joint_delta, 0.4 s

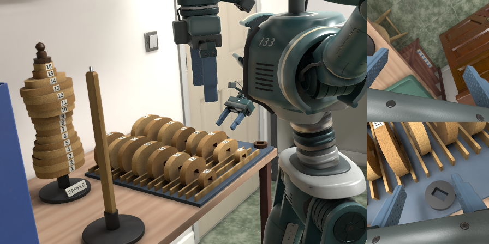R joints 104 139 -132 76 145 -70 62, 96 -577 85, 69 43 -59, 53 -85 1, 67. L joints -2 121 31 114 -50 100 -143, 316 327 468, 0 0 -100, 0 100 0, 110. Torso joints 488. Base. Camera 436 1084 654, -10 -95 -31, -99 13 -8

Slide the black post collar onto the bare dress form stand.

R508498486498497513506500 B500500500
